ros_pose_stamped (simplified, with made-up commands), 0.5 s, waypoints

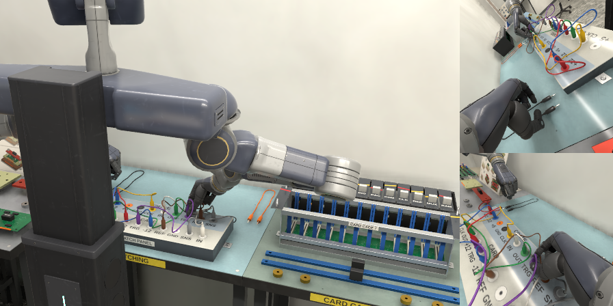R 350 -45 60, -30 43 -85, 86 50 -5, 0, tips 14 38 124, 17 57 125, 6 45 63, -10 43 56, -22 42 51. L 459 290 54, 0 0 -100, 0 100 0, 6, tips 17 -32 107, 18 -62 108, 6 -44 74, -10 -40 66, -22 -39 59. Base. Camera -828 -551 787, 88 28 -39, 31 -95 1
right_pose: {position: {x: 0.3502, y: -0.0454, z: 0.0598}, orientation: {x: -0.485, y: -0.831, z: -0.112, w: 0.247}}
right_gripper: {position: 0.0000}
right_thumb: {thumb_x: 0.0137, thumb_y: 0.0385, thumb_z: 0.1237}
right_index: {index_x: 0.0170, index_y: 0.0571, index_z: 0.1250}
right_middle: {middle_x: 0.0061, middle_y: 0.0445, middle_z: 0.0629}
right_ring: {ring_x: -0.0102, ring_y: 0.0429, ring_z: 0.0561}
right_little: {little_x: -0.0220, little_y: 0.0420, little_z: 0.0510}
left_pose: {position: {x: 0.4589, y: 0.2900, z: 0.0536}, orientation: {x: 0.001, y: 1.000, z: -0.001, w: 0.001}}
left_gripper: {position: 0.0060}
left_thumb: {thumb_x: 0.0173, thumb_y: -0.0318, thumb_z: 0.1067}
left_index: {index_x: 0.0179, index_y: -0.0621, index_z: 0.1079}
left_middle: {middle_x: 0.0065, middle_y: -0.0436, middle_z: 0.0741}
left_ring: {ring_x: -0.0096, ring_y: -0.0399, ring_z: 0.0664}
left_little: {little_x: -0.0216, little_y: -0.0387, little_z: 0.0594}
base: {forward: 0.0000, left: 0.0000, turn_left: 0.000}

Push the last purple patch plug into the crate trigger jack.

right_pose: {position: {x: 0.3504, y: -0.0449, z: 0.0600}, orientation: {x: -0.486, y: -0.831, z: -0.111, w: 0.248}}
right_thumb: {thumb_x: 0.0154, thumb_y: 0.0318, thumb_z: 0.1232}
right_index: {index_x: 0.0154, index_y: 0.0623, index_z: 0.1245}
right_middle: {middle_x: 0.0061, middle_y: 0.0435, middle_z: 0.0713}
right_ring: {ring_x: -0.0102, ring_y: 0.0408, ring_z: 0.0634}
right_little: {little_x: -0.0210, little_y: 0.0390, little_z: 0.0571}
left_pose: {position: {x: 0.4374, y: 0.2889, z: 0.0273}, orientation: {x: 0.045, y: 0.998, z: -0.038, w: -0.001}}
left_gripper: {position: 0.0061}
left_thumb: {thumb_x: 0.0173, thumb_y: -0.0319, thumb_z: 0.1067}
left_index: {index_x: 0.0185, index_y: -0.0621, index_z: 0.1079}
left_middle: {middle_x: 0.0064, middle_y: -0.0439, middle_z: 0.0735}
left_ring: {ring_x: -0.0096, ring_y: -0.0399, ring_z: 0.0665}
left_little: {little_x: -0.0212, little_y: -0.0388, little_z: 0.0588}
